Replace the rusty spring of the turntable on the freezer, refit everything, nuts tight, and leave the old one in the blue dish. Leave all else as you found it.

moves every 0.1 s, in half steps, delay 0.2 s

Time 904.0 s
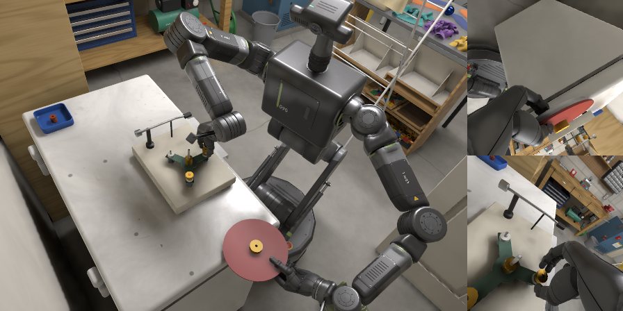C549 R498703430500600501448500585027t515525625i523568625m506568625r490540566l479539559e478626469 L551726345425476562518403485010t515465624i523441625m506440625r490457556l478459551e650690362

R501498504500390500500
R501498504500390500500
R499498504498392500500e467500571
R499498504498390500500e455518588
R499496504500390500500
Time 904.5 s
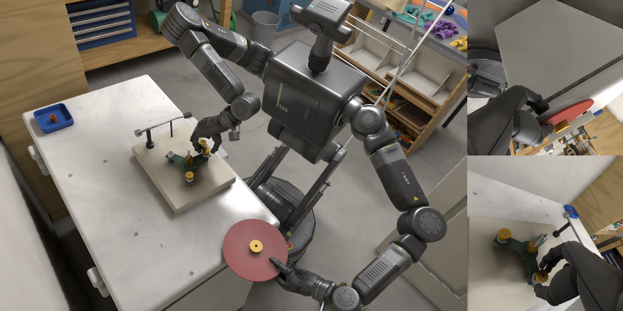C549 R499703429500600500400500503027t515525625i523568625m506568625r490540566l479539559e474623478 L551726345425476562518403485010t515465624i523441625m507440625r490457556l478459551e650690362

R500498502500390500500
R500498502498390500500 Li495531482
R501498504498390500500e474550621
R499498504498400500500
R500498502498410500500
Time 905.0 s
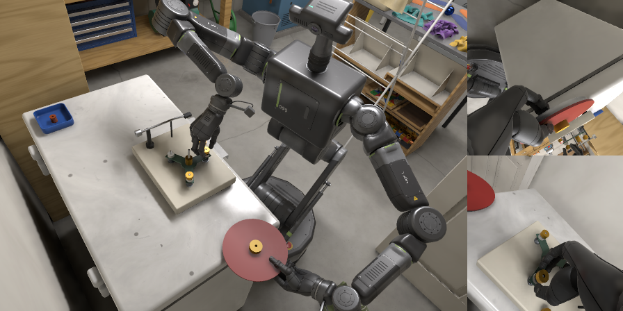C549 R499703430500600501443501418027t515525625i523568625m506568625r490540566l479539559e463632505 L551726345425476562518403485010t515465624i523441625m507440625r490457556l478459551e650690362

R498498500498430500500
R498498502498464498500
R500498502
hold
R500498502500500500500
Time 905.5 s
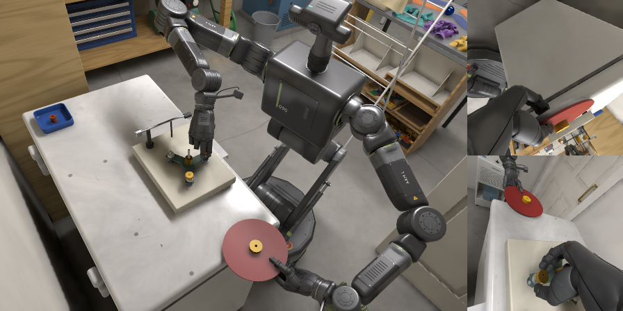C549 R498703429501600500498500400027t515525625i523568625m506568625r490540566l479539559e461640522 L551726345425476562518403485010t515465624i523441625m507440625r490457556l478459551e650690362

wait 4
R501498504
R501500504
Lt506454472
hold
hold
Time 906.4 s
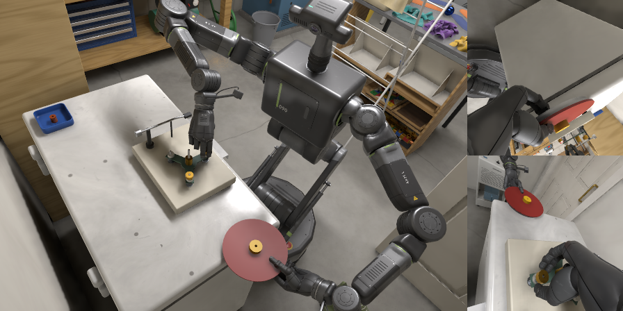C549 R498703430501600500498500400027t515525625i523568625m506568625r490540566l479539559e461640522 L551726345425476562518403485010t515465624i523441625m507440625r490457556l478459551e650690362

hold
R501498504500508500500t500502500i500499500m500499500 Lt507455472
R501498504500520500500t500506500i500495500m500495500e502488490
R502498502500542500500
R500498502502566502500t500505500i500495500m500495500
R502498502502588502500i500494500m500500499
R502498502500604500500t500503499i500498499m500498499
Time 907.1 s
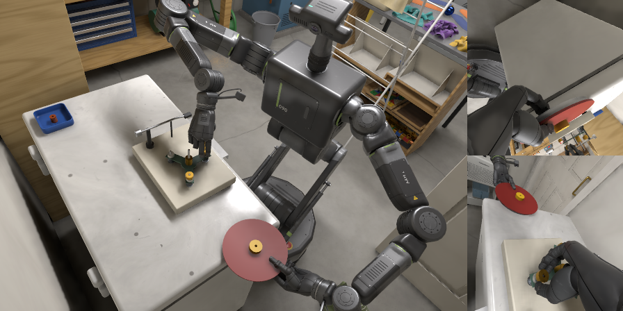C549 R498703430501600500477500403019t515530625i523564626m506565626r490540566l479539559e461637517 L551726345425476562518403485010t515465624i523441625m507440625r490457556l478459551e650690362

R500498502498608500500t501508497i499496498m500495498r500500498l500500499
R499498504500610500500t502512496i499495498m500493498r500500497l500500497
R499498504500612500500e546468381
R499498504502612502500t501509498r500500497l501500497
R499498504502612502500t501510497r500500497e545480412
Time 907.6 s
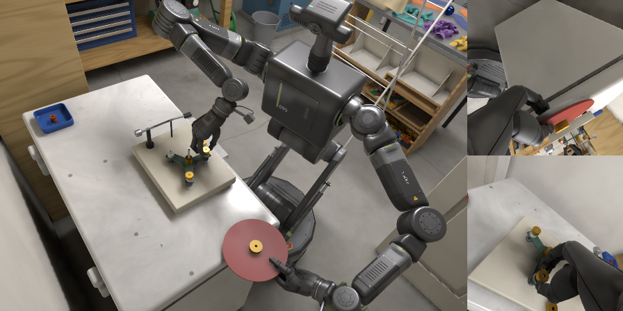C549 R499703429501600500409501459017t515532624i524563625m507564625r490540564l479539557e468628488 L551726345425476562518403485010t515465624i523441625m507440625r490457556l478459551e650690362

R499498504502610500500t501511497l501501498e549472431
R501496506500610500500r500500497l500500498e547472447
R501496506500610500500l500500498
R501498506500610500500e513508470
R501498506500610500500i498494498r500501498l500501498
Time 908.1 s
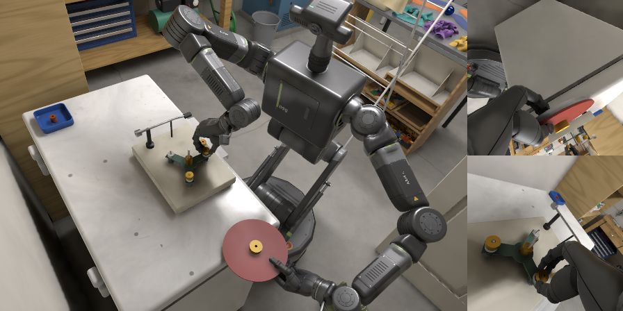C549 R498703429500600500411500546017t515531624i524563625m507564625r490540560l479540554e478623473 L551726345425476562518403485010t515465624i523441625m507440625r490457556l478459551e650690362

R501496506500610500500
R501498506500610500500e487516505
R501498504500612500500m500496498r500501499l500501499
R503496505498610500500
R503496507498610498500
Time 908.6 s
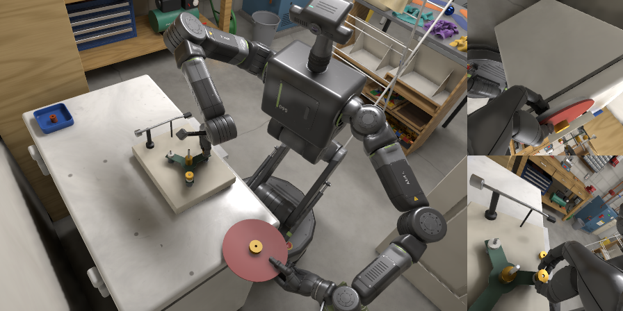C549 R498704429499600500500500600017t516531624i524562625m507563625r490541557l479541552e477627470 L551726345425476562518403485010t515465624i523441625m507440625r490457556l478459551e650690362

R503496507498610498500r499501499
R503498505498610500500e459516571
R503496505498610500500e455528582
R503496505498610498500
R503496505498612498500e467522601
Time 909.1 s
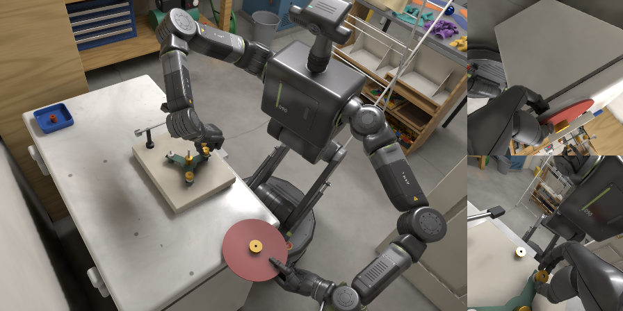C549 R498704429499600501578500563017t515530624i524562625m507563625r490542556l478542551e470629481 L551726345425476562518403485010t515465624i523441625m507440625r490457556l478459551e650690362

R503496505498610500500e476514603
R503496505498610502500e483518603
R503496503498610502500e492512599 Li495531483
R502496502496608499500t503513497i499496499r500501500
R502496502496590499500
